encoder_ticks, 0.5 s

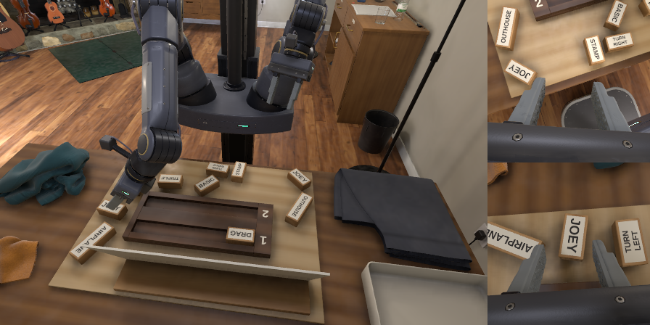R joints -30 63 -28 76 144 -65 124, 559 -211 92, 1 -63 -77, -100 -1 0, 50. L joints 12 -28 20 146 0 33 159, 286 173 229, 48 -21 -85, -40 -92 0, 50. Torso joints 499. Base. Camera 972 143 629, -73 -7 -68, -12 99 2
1705,2762,1726,2914,3684,1309,3458,50,2184,1727,2271,3710,2047,2421,3855,50,499,0,0,2048

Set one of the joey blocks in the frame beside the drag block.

1794,2768,1822,2830,3692,1212,3529,50,2183,1724,2270,3708,2048,2424,3855,50,497,0,0,2048
